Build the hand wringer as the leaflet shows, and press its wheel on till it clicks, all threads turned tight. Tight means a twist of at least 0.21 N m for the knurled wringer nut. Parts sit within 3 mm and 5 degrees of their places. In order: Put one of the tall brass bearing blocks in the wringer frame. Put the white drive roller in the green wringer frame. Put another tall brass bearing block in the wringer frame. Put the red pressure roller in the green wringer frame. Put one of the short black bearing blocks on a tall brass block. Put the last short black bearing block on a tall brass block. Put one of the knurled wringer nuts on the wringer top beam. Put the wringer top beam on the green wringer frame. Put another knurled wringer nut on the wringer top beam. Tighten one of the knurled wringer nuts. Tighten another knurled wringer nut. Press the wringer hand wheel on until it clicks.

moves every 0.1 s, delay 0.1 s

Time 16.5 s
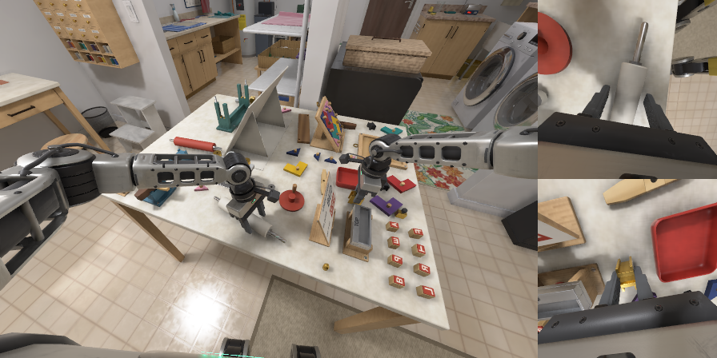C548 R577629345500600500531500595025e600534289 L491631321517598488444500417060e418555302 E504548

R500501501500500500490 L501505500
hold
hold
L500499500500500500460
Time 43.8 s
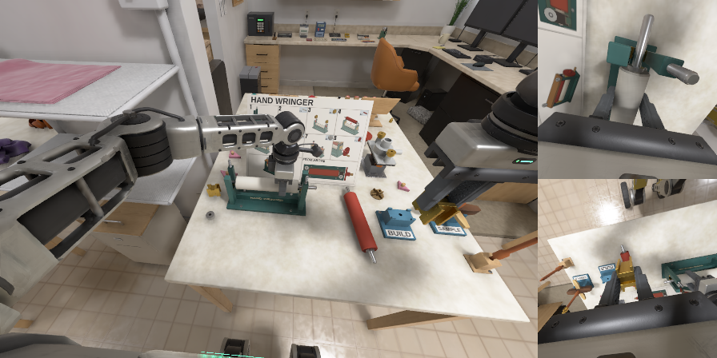C548 R565560291500600501400500509025e624509250 L512616344500600500489500401041e450546310 E504548

L500509499e503504499
L499505499e500502499
Le501501500
hold
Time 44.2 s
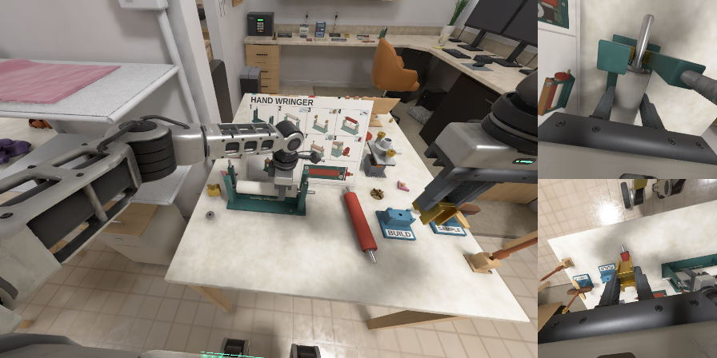C548 R565560291500600501400500509025e624509250 L512619343499600500489500401041e450547310 E504548

L500499500
hold
L500501500500499500516
hold
L500500499
hold
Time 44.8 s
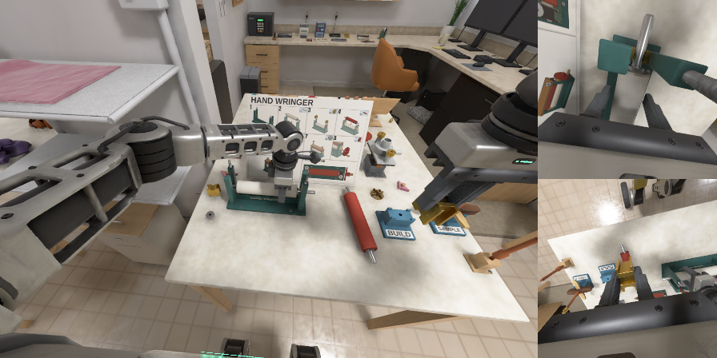C548 R565560291500600501400500509025e624509250 L512619343500600500489500401057e450547310 E504548

L500498500
L500492500
L500483500
L500471500
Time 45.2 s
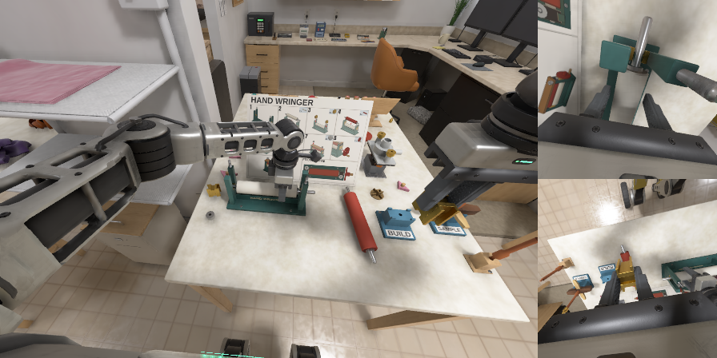C548 R565560291500600501400500509025e624509250 L512616343500600500489500401057e449546310 E504548

L499460501
L499455500e495474505
R499500501 L497457500500503501493
R494502508 L487470500500515502500
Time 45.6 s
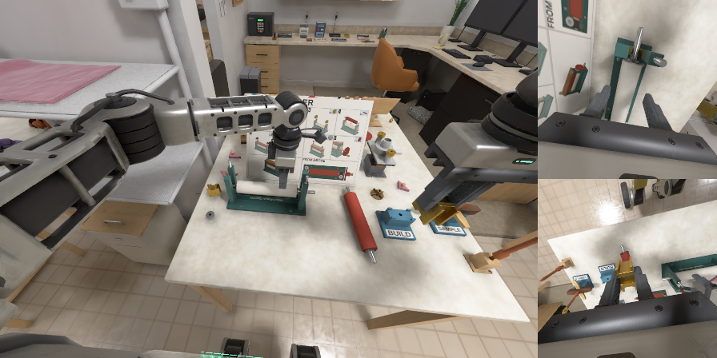C548 R565560291500600501400500509025e624509250 L511597344499600501488501401050e447536312 E504548

R488506516 L476485500499528503500
R479512528 L470496496499535504500
R472517538 L468499491500538504500
R469519542500501500500e469490546 L468501488500539504500e470494496
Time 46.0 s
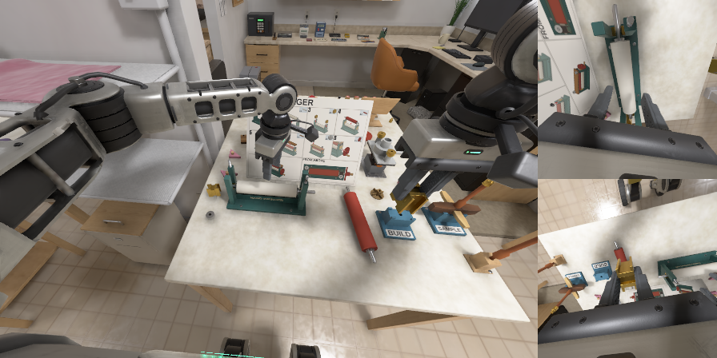C548 R557565302500600500400500509025e617505264 L499593342495600502443499418050e436533312 E504548

R468519543e466494544 L468500488499539504500e471493495
R468518544e465500542 L469500488499538504500e471494495
R468518544e463504539 L469500489500538505500
R467518544e462506535 L470500492500539505500
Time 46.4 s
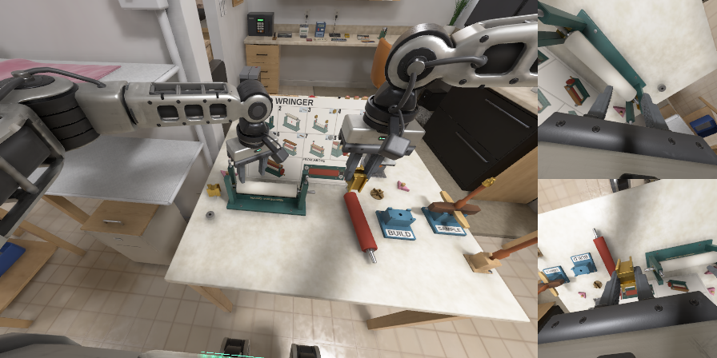C548 R543573321501600500400501509025e602504282 L486594337491599507408494462050e423530309 E504548

R468519542501501501500 L471500496499539504500
R471517539 L471500502499539504500
R476514534 L472500506500539505500
R483509524 L473500511500539504500
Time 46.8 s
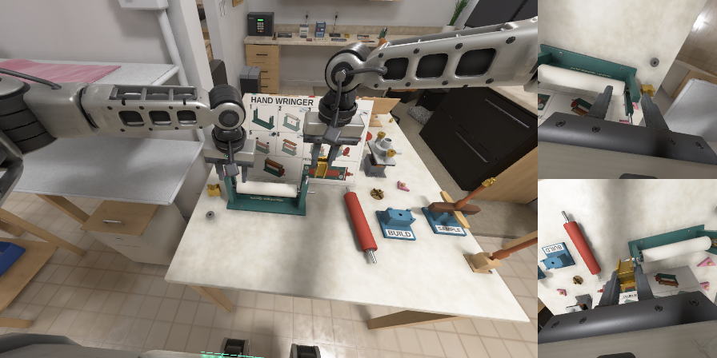C548 R531581338500600500401500510025e586510294 L473594337490599512403488520050e412529305 E504548

R490505514 L474499515500539504500e481494489
R495501507 L475499518500539504500e483495490
L476500521500539505500e486496491
L476504520500539505500e485499490
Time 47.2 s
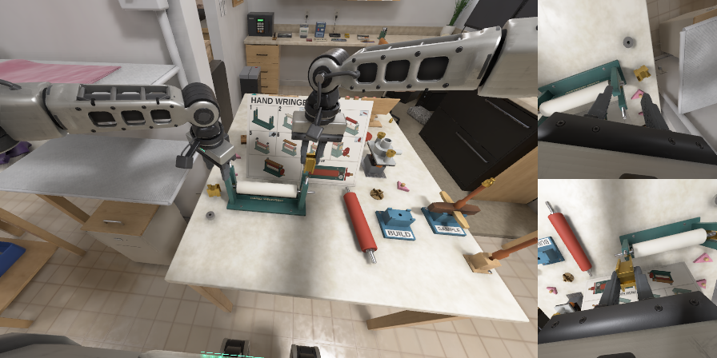C548 R528583342500600501401500510025e582512297 L462594345493598517431483570050e404527301 E504548

L477508516500539504500e486500490
L479515510500539504500
L481521506500537504500
L487526502500527503500
